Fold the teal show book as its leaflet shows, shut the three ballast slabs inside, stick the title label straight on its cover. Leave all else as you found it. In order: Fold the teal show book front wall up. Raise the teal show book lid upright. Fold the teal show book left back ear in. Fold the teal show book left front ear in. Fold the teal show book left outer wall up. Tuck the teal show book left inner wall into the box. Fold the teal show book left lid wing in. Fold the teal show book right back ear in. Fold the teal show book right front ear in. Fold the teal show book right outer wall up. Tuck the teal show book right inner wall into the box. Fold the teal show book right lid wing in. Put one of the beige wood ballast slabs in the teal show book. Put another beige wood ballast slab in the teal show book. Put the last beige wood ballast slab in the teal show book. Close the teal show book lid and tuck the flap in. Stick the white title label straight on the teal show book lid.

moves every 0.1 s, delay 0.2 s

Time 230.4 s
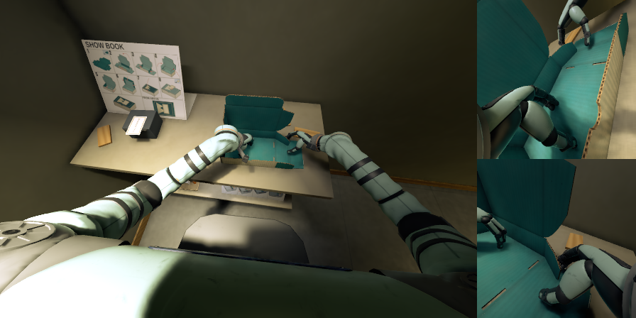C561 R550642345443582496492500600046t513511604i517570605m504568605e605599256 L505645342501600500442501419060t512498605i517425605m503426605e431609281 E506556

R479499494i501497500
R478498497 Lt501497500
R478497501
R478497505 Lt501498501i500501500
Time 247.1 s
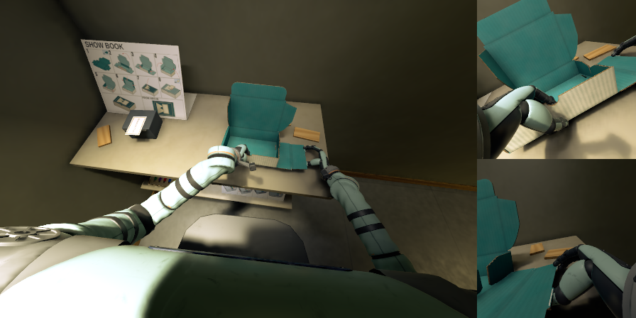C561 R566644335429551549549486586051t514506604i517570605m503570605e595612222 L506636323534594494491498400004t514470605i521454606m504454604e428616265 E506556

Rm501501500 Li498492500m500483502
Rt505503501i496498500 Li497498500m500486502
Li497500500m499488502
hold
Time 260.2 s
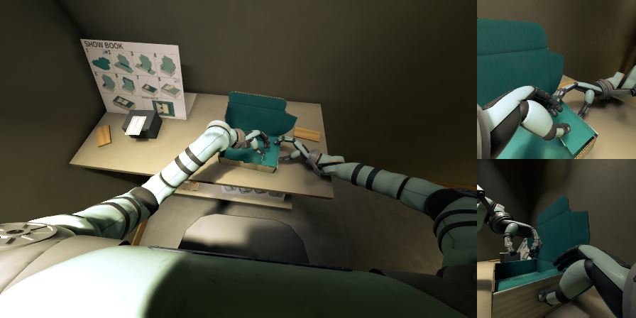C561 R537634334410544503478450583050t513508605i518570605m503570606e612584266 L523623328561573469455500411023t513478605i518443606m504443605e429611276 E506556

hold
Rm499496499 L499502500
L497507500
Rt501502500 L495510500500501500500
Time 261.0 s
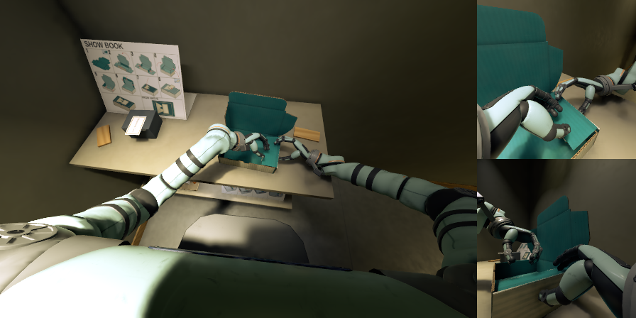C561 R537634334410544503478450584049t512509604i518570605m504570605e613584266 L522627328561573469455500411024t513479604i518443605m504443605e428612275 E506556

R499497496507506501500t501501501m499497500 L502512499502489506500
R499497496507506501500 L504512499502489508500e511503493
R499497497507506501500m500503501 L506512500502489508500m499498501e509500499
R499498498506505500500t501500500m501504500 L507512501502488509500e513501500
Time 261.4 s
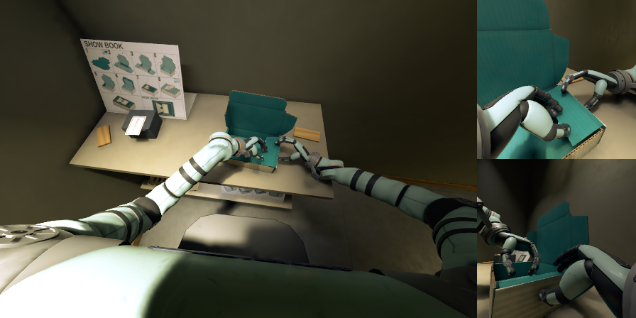C562 R537634333411543513484443580046t513510604i518570605m503567605e613588261 L522633328560577478466500406023t513479604i518443605m504444604e432615269 E506556

R499499498505504500500t501500500m501503500 L508511501502487510500e518501500
R499500498504503500500 L509509500502489509500e517500502
R499501498504502499500t501499500 L507508499502493506500e511499504
R499501498504502499500 L505509499501496504500e506498504
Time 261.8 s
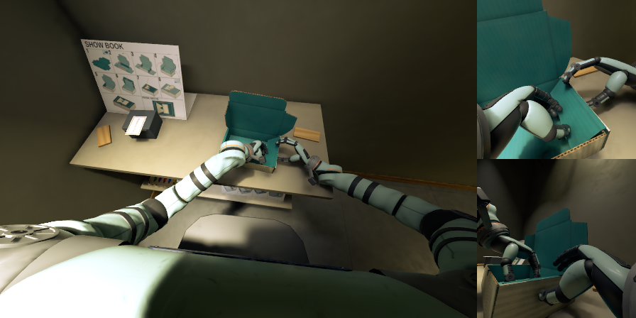C561 R538633333412541523490436576048t513509605i518570605m503570605e612592256 L524639330552585491484499401025t512480604i518443605m503442605e437616269 E506556

R499501499503502499500 L504509499501498503500t501499500e505498505
R498500499502502499500t500499499 L504506499501499502500m500501500e504497506
L505502498500499501500e503497507
R497499500 L507501497t503500501e504497506
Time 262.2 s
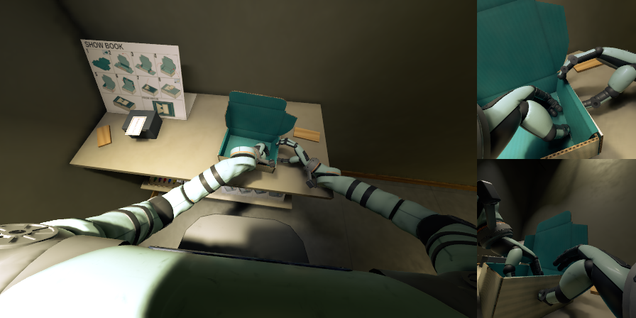C561 R538634332413541528491432573049t513509605i518570605m503570605e611594254 L527643330546589496491500400024t512479604i518443605m503442605e440615270 E506556

Rt501500500 L509501497m501500500
R495499500 L510501497t505501501m501499500
L511501496t507502501
R493500501t505504501 L511501496t508503501
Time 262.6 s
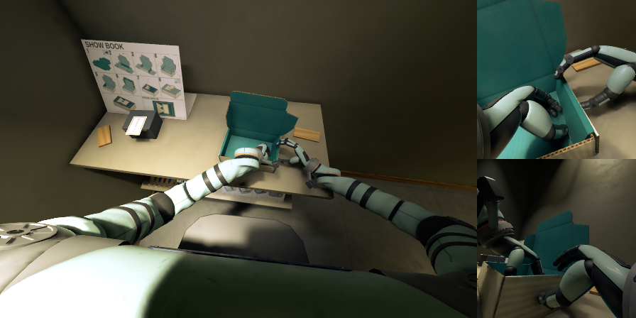C561 R538635332414542529491431572052t511506604i518570605m503570605e611594253 L529643330545589497492500400022t509477604i517442605m503443605e442614273 E506556

L512501496t509503501
R493500501t506505501 L510501496t510503501i502500501
Rt506505501 Lt510503501
Rt506506501 Lt510503501m499499501
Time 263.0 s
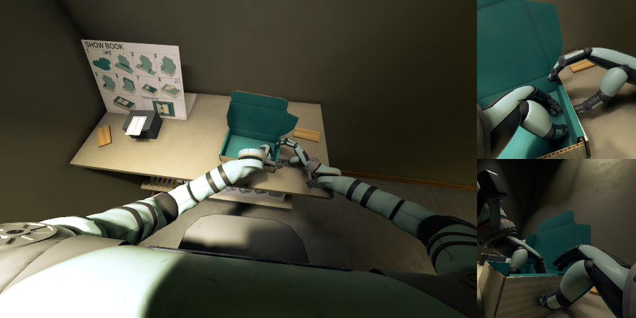C561 R538634332414543528490432572053t510505604i518570605m503570605e611594254 L531644329545589497493500400022t509477604i517443605m504442605e444614273 E506556

Rt506507501 Lt510503501
Lt511503500i501499500
R493500501498499502500t507508501
R492501503494495503500 Lt512503500m499498501
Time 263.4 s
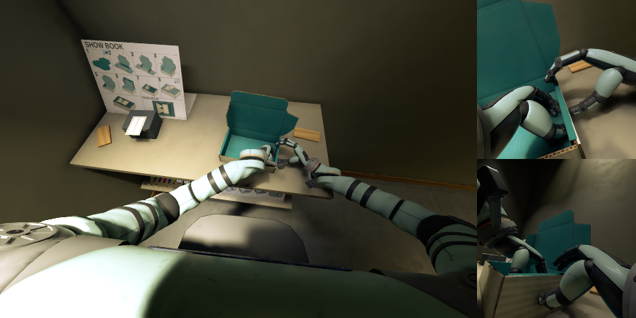C561 R538635332414543528490432572053t511505604i518570605m503570605e611594254 L532644329545589497493500400022t510478605i517443606m504443605e445614272 E506556

R492501504491493504500t508508500 Li502498500
R492501504489492504500t508509500 Lt513503501m498498502
R492501503489494504500
R494501502488497504500t508510500 Lt514503500m498497502
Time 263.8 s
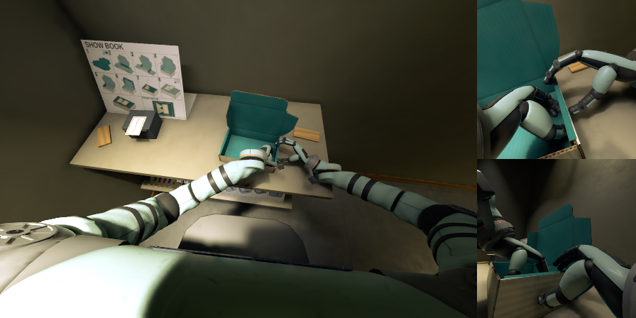C561 R537635333411543516485440578052t511506605i518570605m503570605e611591259 L532644329545589497492501400023t510479604i517443605m504444604e444614272 E506556

R494501502488499505500
R494501502488500505500t509511500 Lt515502500i502497500m499496502
R494501502487500505500 Li502497501m499495503
R495502502487500504500t510512500 Lt516502501
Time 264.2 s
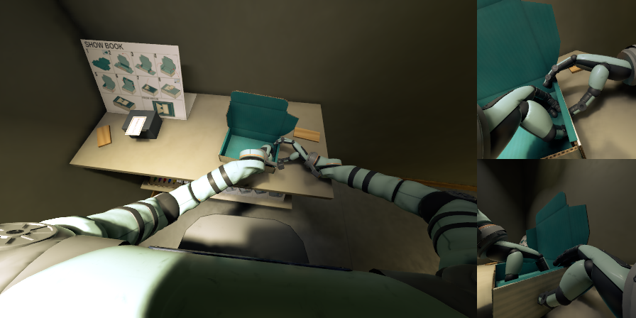C561 R537637334408540503483454587053t511505604i518570605m504571605e611586265 L532644329545589497492501400023t510479604i518443605m503444604e444614272 E506556

R495503502487501504500t511513500 Lt516502500i501497501m499495503
R495505502487501506500t512513500 Lt516503500
R496507502487501506500t513514500 Lt517503500m499495503
R496509502487502506500t515514500m494495501 Lm499494502
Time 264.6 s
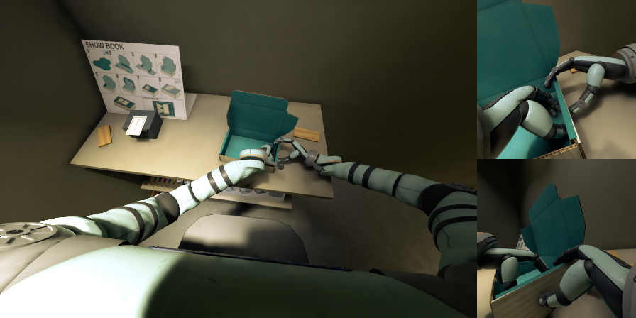C561 R537637335406535495483468593054t509505604i518570605m508574605e611584269 L532644329545589497492501400023t511478604i518442605m504443605e445614273 E506556

R496509501488502505500t515515499m492493501 Li501499500
Rt517515499m490492501 Lt518504500
Rt517516499m489490501 Li500501500
Rt518516499m489489501
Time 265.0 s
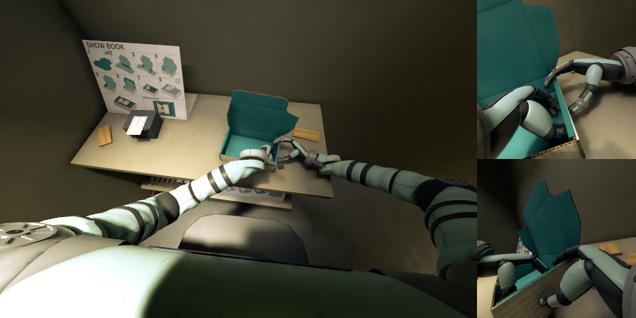C561 R537637336405529491483476596055t508506604i520571605m512576605e609584273 L532644330545589498492501400024t511478604i518440606m504442605e445614274 E506556

Rm488488500 Lt519505500i500502500m498495503
Rt519517498m488487500
Rt519518498m487486499 Li500503500
R496508500496504501500m487485499 Lt520505500
R496505499502505499500t519519498m487484499 Lt520505499
R496503499507506497500t518520497m487484498 Lt521505499i500503499
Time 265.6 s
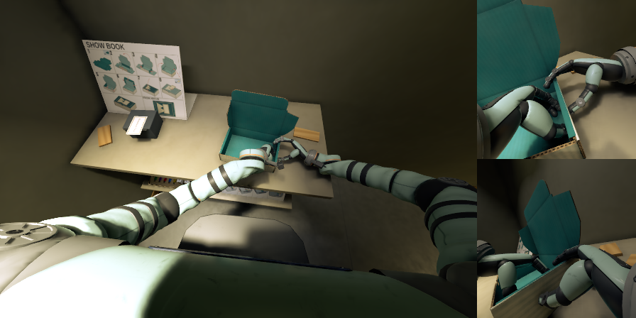C561 R537637336405530491483475595055t510505604i519570605m511575605e609583273 L532643330545589498492502400024t511478604i518441606m504443605e445614274 E506556

R497501498509506496500t518520497m489484498 Lt521505499
R497500497509507496500t516521497m492485498 Lm498493503
R497498497510507497500t514522497m494487498 Li500499500
R497497497512507497500 L504500498
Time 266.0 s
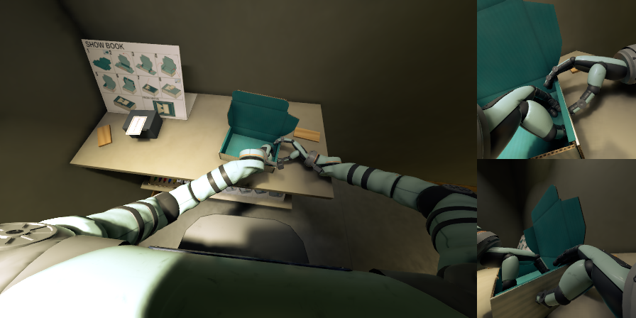C561 R537637335407537499483459590053t515505604i518570605m502570605e611585268 L532644329545590497492501400023t510479604i518444605m503443605e445614273 E506556

R496495497513507497500t511523497 L500500498m499493502
R497495497511506498500m500494499 L497499499t521502500
R499495497507505500500t507523497m500497499 L495498499t520501499m499493502e495498505
R500496497505504501500t505521496m501499499 L492496501499500500500t519508499i500493500m498486501e489495511
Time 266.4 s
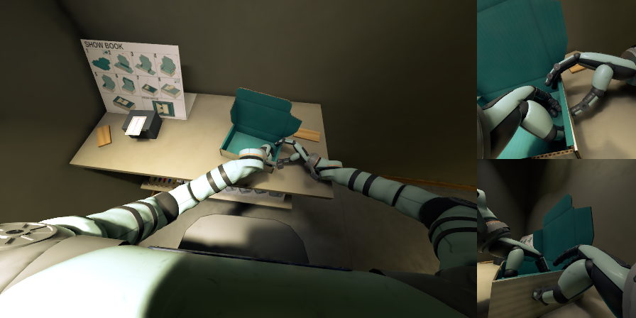C561 R537636333411544512484443581048t522506604i518570605m496563604e612589261 L531643329545589497491501400026t511481604i518443605m503443605e443614272 E506556

R502497498504504502500t503519497m501500499 L487492503500502502500t516515498i500488500m498481500e486493513
R508492499502503502500t499514497m502501499 L485492503501505504500t512518498i500488500m499479499e485493513
R518483498501501503500t496508499m502502500e512487498 L485495503502510507500t507516498
R525479500498501503500t488499501i500495500m505500501e516480498 L485498502503513509500t504511498m501501499
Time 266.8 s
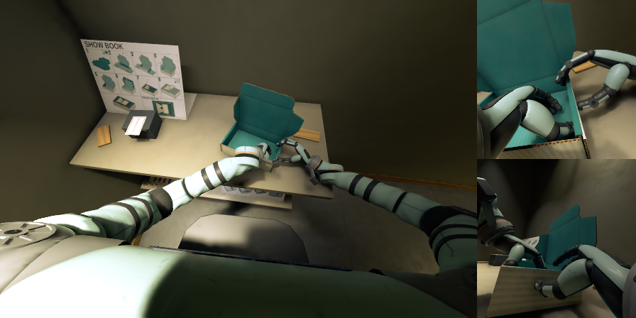C561 R539635332412543520486436576037t527518603i518570605m497564604e612591257 L527641330543590497490501401037t525485604i518437605m502432606e439612276 E506556

R527480505494504502500t488493502m505501501 L486499503504513509500t490500502m501508500
R523484509491507502500t490492502i500495500m504501501 L486500503504513510500t486496502m501509500
R513490512488509503500t495494501i500495500 L485501502504514510500t486494502
R506494514487510503500t498501500i500498500m501498500 L485500503503514510500t490495500
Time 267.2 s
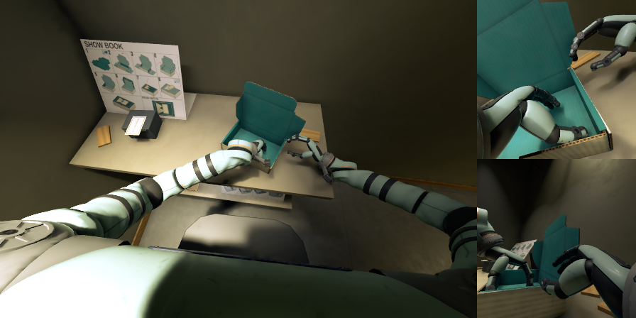C561 R549627333411541521490438578031t518522603i518567605m502564605e618583255 L521641331531595495472504404060t531499602i518430605m503424605e432608282 E506556

R504494514487511502500t500509498i500495499m500496499 L486500503503513509500t493497500
R504494513486511502500t500499500i500499500m500499500 L486500503504513509500
R504495513486510502500t500503500i500495500m500499500 L486500502504513510500
R504495513487510502500t499494501i500500501m500499500 L488503502503512509500
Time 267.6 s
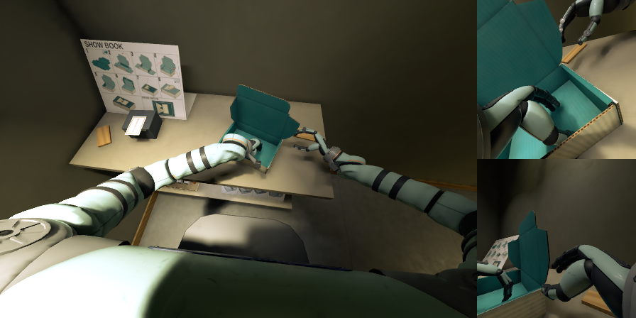C562 R554624340413542526505455589030t513520604i518563605m504564605e621580254 L514642333515599495452503412051t515493604i518430605m503429605e426603288 E506556

R503495514487510502500t500496501 L490508502502509506500
R503494514487510502500i500502500 L494511500502505504500
R503494514487510501500 L497511500501502502500
R504495513487510501500 L497511499
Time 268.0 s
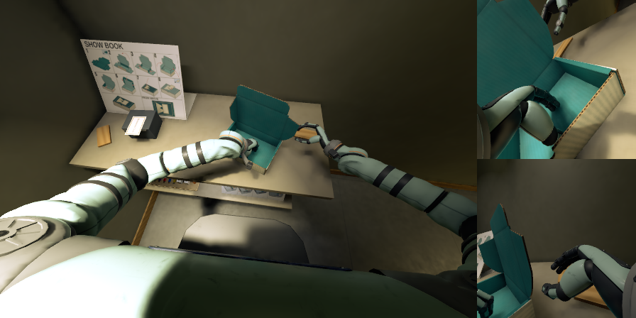C562 R556623346416545530520475595030t513519604i518561606m503562605e620582252 L509644334502600499437500422050t513492604i518430605m503429605e423599292 E506556

R505496514486511502500 L497512499
R504497513489509501500 Lt499500501
Lm501500501
R500499503 Lt498500501i499500501
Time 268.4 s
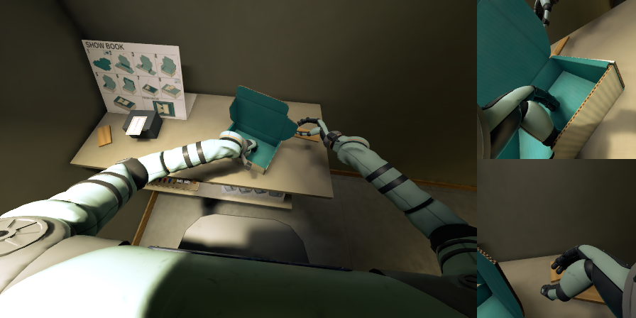C561 R558621353419549533535496594032t513517605i518562605m503562605e613594250 L509645336500600500436500423050t514492604i518429605m503429605e423598294 E506556

hold
Lt498499500
Lt498499500
L497512499i500499500m500500501
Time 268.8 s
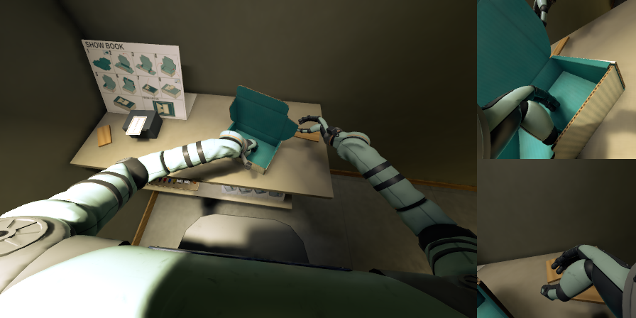C561 R559621355420550534538500592032t513517605i518562605m503562605e611596251 L509645335500600500436500423050t513492605i518430605m503430605e424598294 E506556

R499500502
Lt498499500
hold
Lt497499500
